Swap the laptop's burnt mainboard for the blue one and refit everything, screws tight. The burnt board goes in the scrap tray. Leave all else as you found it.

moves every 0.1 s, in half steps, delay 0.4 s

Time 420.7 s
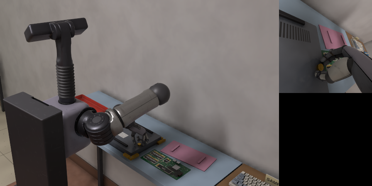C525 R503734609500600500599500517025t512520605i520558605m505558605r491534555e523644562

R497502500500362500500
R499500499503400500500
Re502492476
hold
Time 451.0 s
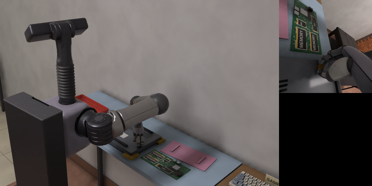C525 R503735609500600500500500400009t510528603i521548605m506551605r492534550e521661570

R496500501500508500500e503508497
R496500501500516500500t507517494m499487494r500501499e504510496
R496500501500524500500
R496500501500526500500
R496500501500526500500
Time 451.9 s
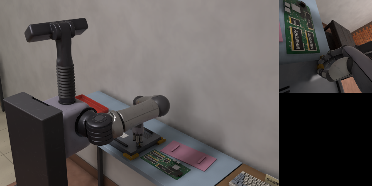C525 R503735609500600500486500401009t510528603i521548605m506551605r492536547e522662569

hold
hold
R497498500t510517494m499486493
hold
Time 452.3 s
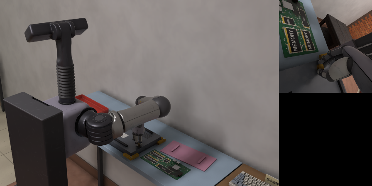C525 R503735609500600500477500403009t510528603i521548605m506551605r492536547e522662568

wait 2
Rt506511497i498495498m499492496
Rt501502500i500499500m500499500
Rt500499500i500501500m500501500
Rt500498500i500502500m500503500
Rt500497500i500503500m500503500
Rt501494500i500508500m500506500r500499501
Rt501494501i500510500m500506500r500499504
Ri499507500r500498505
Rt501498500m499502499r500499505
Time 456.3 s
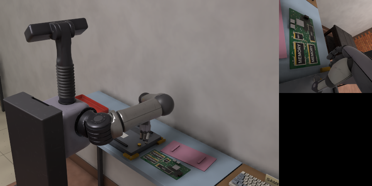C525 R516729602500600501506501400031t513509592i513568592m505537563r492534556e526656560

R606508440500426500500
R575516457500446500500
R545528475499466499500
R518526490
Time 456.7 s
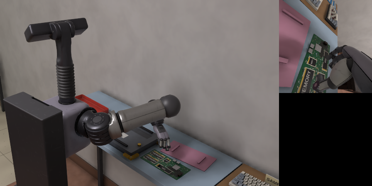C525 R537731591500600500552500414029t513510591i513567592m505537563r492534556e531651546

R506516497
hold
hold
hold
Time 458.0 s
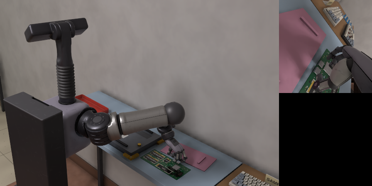C525 R547743585500600500571500430029t513511591i513567592m505537563r492534556e533656541

hold
Rt501505500i501495500
hold
Ri501495500
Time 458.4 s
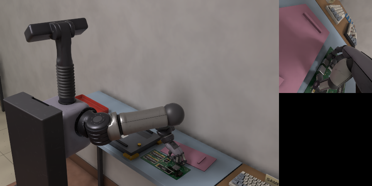C525 R547746585500600500571500430029t513511590i513567592m505537563r492534556e533657542

Rt500503500i500499500
Rt500503500
hold
Ri500495499m500500499r500500499
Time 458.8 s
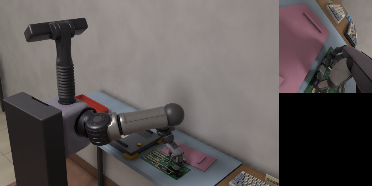C525 R547746585500600500571500430023t513514590i514563592m505537563r492534556e533657542

Rt500506499i501490497m500500497r500500497
Rt501511497i502486495
Rm500500497
R499498501501500499500t501513497i502487496m500500497r500500498
R497494500504500496500r500500498
R497492500507500493500m500500497r500500498
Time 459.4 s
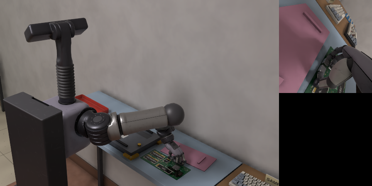C525 R547746585500600500571500430021t513516590i514561591m505537560r492534553e533657542

R496490499509500492500t501513496i502487495r500500498
R496488499509500492500
R497488497509500492500m500500498r500500498
R497488497509500492500
R499486499509500492500
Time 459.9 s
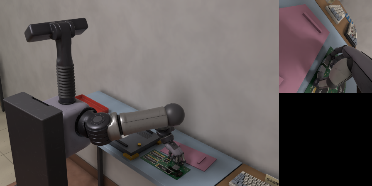C525 R547745585502600503571500430021t513516591i514561592m505537556r492534551e533656541

R496488499509500492500m500501498r500501499
R496488499509500492500
R496488499509500492500
R496488499509500492500
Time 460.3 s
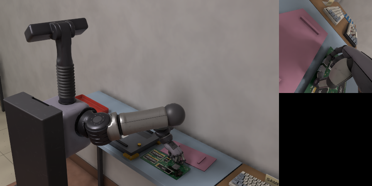C525 R547744585507599508571500430021t513516591i514561592m505537554r492534549e534655538

R496486499510500490500r500501499
R494484497513500487500
R492480494517500483500
R490476493520500480500
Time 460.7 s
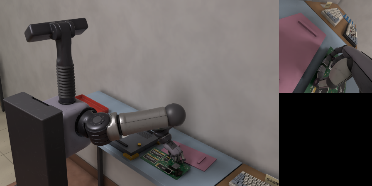C525 R547742585512599512572500430022t513516591i514561592m505538553r492535548e534654537

R489474491521500479500e502500470
R489474491523500478500e502504470
R489474491523500478500
R489476489523500478500
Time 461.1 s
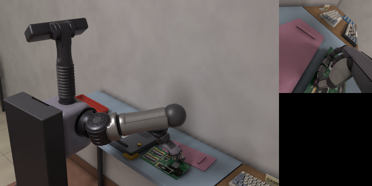C525 R547740584519596520572500430022t513516591i514561592m505538553r492536547e534653533

R486476489523500478500
R485478487523502478500
R485474487523500478500
R483468486524500476500
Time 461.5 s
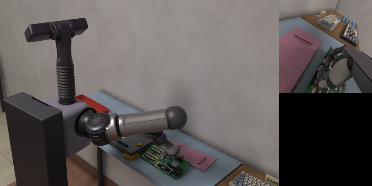C525 R546735583531589532572500430021t513516591i514561592m505538553r492536547e534654529

R485448487523500478500
R487420493517502483500
R489408514
R487420549504506496500
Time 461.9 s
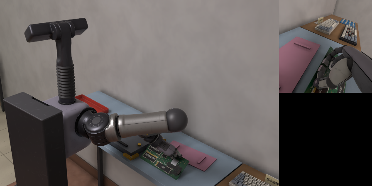C525 R544731581542580543572500430021t513516591i514561592m505538553r492536547e534654525

R481446586500508497500
R475470617499510499500
R469486634500512500500
R467492640501512501500e462488652
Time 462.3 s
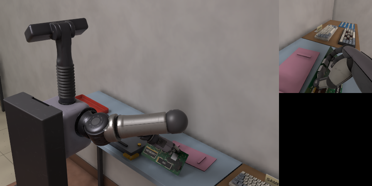C525 R542719581549571550571500430021t513516591i514561592m505538553r492536547e533650522

R465494638501512501500e451494644
R467494634501512501500
R469494620500510500500
R474494599500508500500
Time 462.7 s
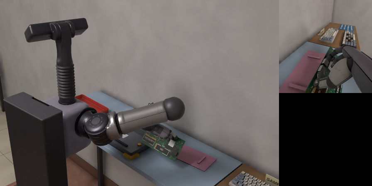C525 R539714600553571547567499425021t513516591i514561592m505538553r492536547e530647546

R483494568
R488496537501502501500
hold
hold
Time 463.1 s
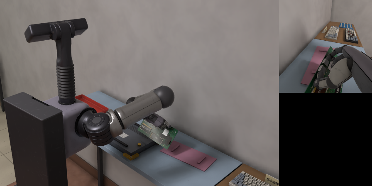C525 R534713621556571543561500421021t513516591i514561592m505538553r492536547e521648566

hold
hold
B500505501
B500512502
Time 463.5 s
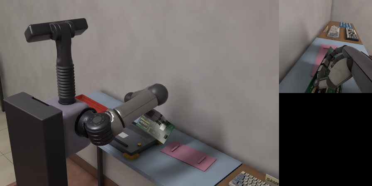C525 R533713628556571542560500420021t513516591i514561592m505538553r492536547e519649569

B501522503
B501531505
B501540506
B501548508
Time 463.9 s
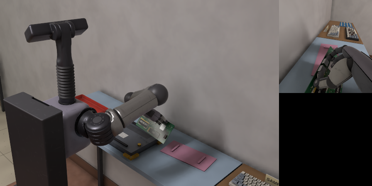C525 R531713629556571543560501420021t513516591i514561592m505538553r492536547e517649571

B502554509
B502560510
B502565510
B502569511
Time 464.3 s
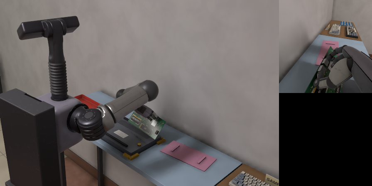C525 R517713641555571544562500421021t513516591i514561592m505538553r492536547e505649582

B502571511
B502572512
B502573512
B502572512
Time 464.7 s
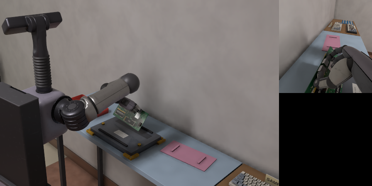C525 R494713661554571545564500423021t513516591i514561592m505538553r492536547e483649602

B502569511
B502566511
B501561510
B501556509
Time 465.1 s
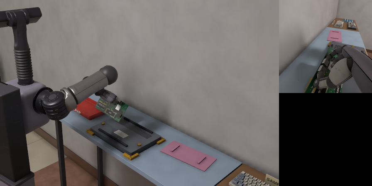C525 R466713683552571547567500425021t513516591i514561592m505538553r492536547e458649623

B501549508
B502542507
B501533505
B501524504
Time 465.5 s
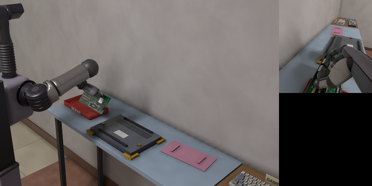C525 R442713701551571548569500427021t513516591i514561592m505538553r492536547e435649641

B500515502
B500507501
hold
hold
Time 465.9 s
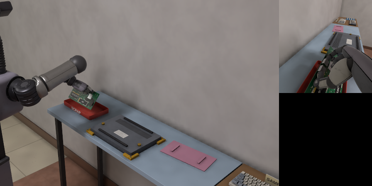C525 R428713711550571549570500428021t513516591i514561592m505538553r492536547e422649651

hold
hold
hold
R499520496
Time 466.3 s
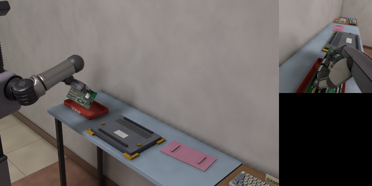C525 R426713712550571549570500429021t513516591i514561592m505538553r492536547e421649652

R501544493501500501500t502513495i502487496r500501500
R506564492500498503500
R509568494499498504500
R511558500493498510500
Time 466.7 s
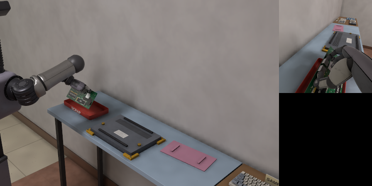C525 R426714712550571549570500429021t513516591i514561592m505538553r492536547e421649652

R511546506487500515500
R514534511483500520500
R514528514480500522500
R514524517479500521500
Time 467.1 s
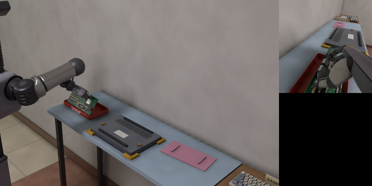C525 R428725711548573549570501429021t514516591i514562592m505538553r492537547e421655653

R513522516479500521500
R511524514479500521500
R513524513480500522500
R511526511480500522500
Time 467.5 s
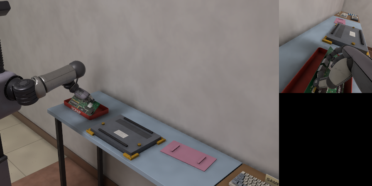C525 R430731713539583540570502429021t514516591i514562592m505538553r492537547e421658654

R510526510480500522500
R507528510480500522500
R506528509480500522500
R504528507479500521500
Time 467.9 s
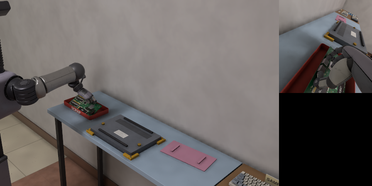C525 R432735715529591529570501428021t514516591i514562592m505538553r492537547e420662655

R504528507479500521500
R504526504481500518500
R503520503487500515500
R500510500493500510500
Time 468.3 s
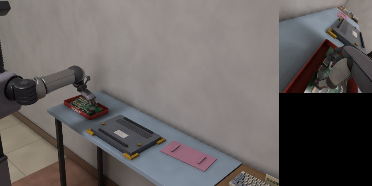C525 R433740716516597518570501428021t514516591i514562592m505538553r492537547e417667658

R499504499
hold
hold
hold
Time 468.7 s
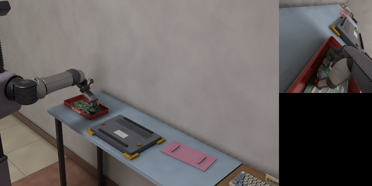C525 R434745717507599508569501428021t514516591i514562592m505538553r492537547e413672661

R500500500499500499500t500507498i501493498
Rt499500500i500499500
Rt500498500i500501500
R497498500t500497500i500503500
Rt499496500i499504500
Rt499495500i499505500m500499502r500499502
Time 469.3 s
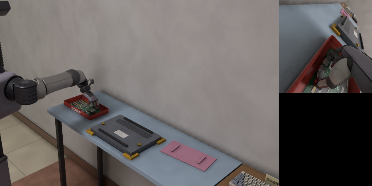C525 R434745717507599507569501428021t514516591i514562592m505538553r492537547e413672661

Rt497496500i499505499m500500505r500499504
Rt498496500m500500505r500499504
Rt499497500m500500505r500499505
Ri500499500m500500504r500499504
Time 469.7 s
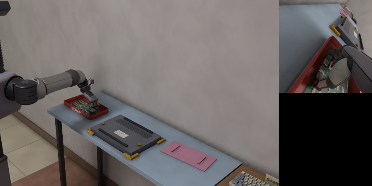C525 R434745717507600507569500428026t514513591i513565592m505538553r492537547e412672661

R499496499t501499499m500499504r500499503
Rm500499503r500499502
R499482499
R499462499
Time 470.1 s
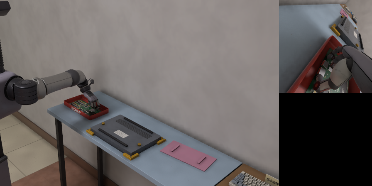C525 R434745717507600507569500428032t512509591i513569591m505537559r492535553e412672661

R496436496t501501500
R490414490
R483402483t500501500
R475398474t500501500
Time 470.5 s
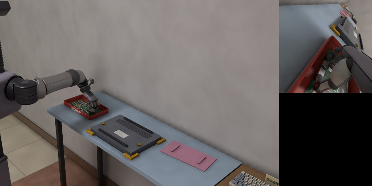C525 R434744717507600507569500428030t512509591i513568591m505536562r492534555e413671661

R473406473500500500500
R475422477
R480446483
R489470491
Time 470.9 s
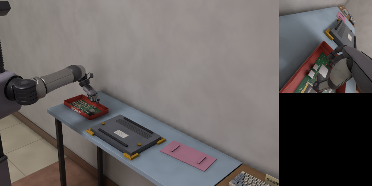C525 R432730715507599507569501428029t513510591i513568591m505536562r492534555e417661657

hold
hold
R499498499
hold
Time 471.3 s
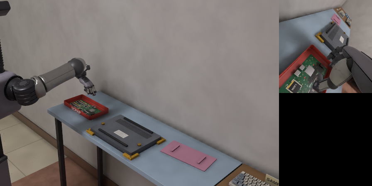C525 R429718712507599508570501428029t513511591i513568591m505536562r492534555e420654654

hold
hold
hold
hold
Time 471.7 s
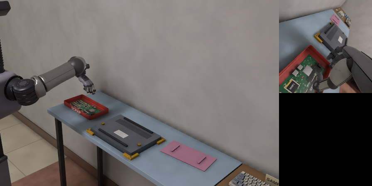C525 R429717711507599507569501428029t513511591i513568591m505536562r492534555e420654654

hold
hold
hold
hold
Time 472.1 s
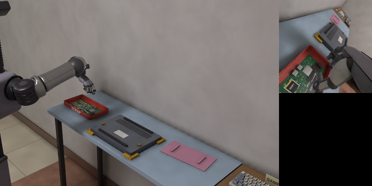C525 R429717711507599507569501428029t513511591i513568591m505536562r492534555e420654654

hold
hold
hold
hold
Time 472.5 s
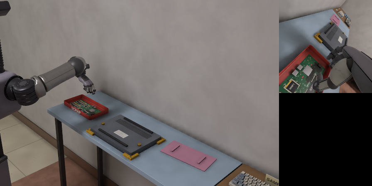C525 R429717711507599507569501428029t513511591i513568591m505536562r492534555e420654654

done
